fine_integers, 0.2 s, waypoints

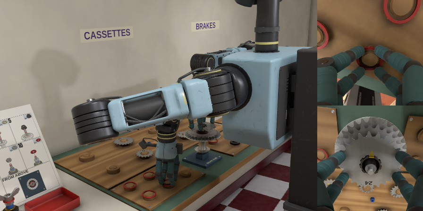R 341 -90 143, 1 0 -100, -9 100 0, 70, tips 19 -43 131, 19 44 131, -19 43 132, -19 -43 131. L 306 152 26, 0 0 -100, 43 -90 0, 13, tips 20 14 131, 19 -16 131, -19 -16 131, -19 14 131. Base. Camera -318 859 530, 65 -71 -27, -74 -67 -4
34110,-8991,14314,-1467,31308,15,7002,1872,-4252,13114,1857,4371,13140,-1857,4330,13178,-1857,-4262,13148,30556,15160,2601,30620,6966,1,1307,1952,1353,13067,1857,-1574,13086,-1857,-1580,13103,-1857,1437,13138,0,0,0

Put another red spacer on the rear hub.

34148,-8933,13568,-1468,31386,-33,5529,1856,-3419,13095,1857,3035,13102,-1857,3053,13141,-1857,-3028,13101,30554,15156,2611,30583,6967,-16,0,1891,736,12854,1857,-672,12714,-1857,-509,12745,-1857,341,12711,-18,-1,-3
